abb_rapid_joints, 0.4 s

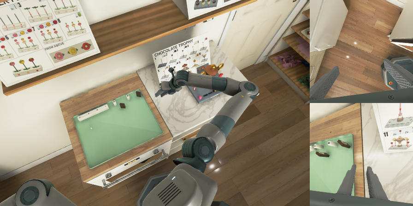R joints 113 107 -116 127 -97 62 -113, 431 -524 973, 45 17 -88, -62 -65 -45, 30. L joints 99 -7 90 91 81 91 95, 559 554 1071, 0 0 -100, 0 -100 0, 128. Torso joints 733. Base. Camera 119 8 2063, 25 -38 -89, -85 -52 -2
T_ROB_R: MoveAbsJ [113.5,107.2,-115.7,126.8,-97.5,62.4,-112.6], vmax, fine, tool0;
T_ROB_R: g_MoveTo 29.9;
T_ROB_L: MoveAbsJ [99.4,-6.6,89.8,91.2,80.6,91.1,95.2], vmax, fine, tool0;
T_ROB_L: g_MoveTo 128.0;
Set_torso [733.4];
Set_base [0.0,0.0,0.0];

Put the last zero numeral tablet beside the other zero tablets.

T_ROB_R: MoveAbsJ [111.6,102.5,-116.6,125.5,-100.0,58.2,-128.1], vmax, fine, tool0;
Set_base [0.1,0.0,0.0];
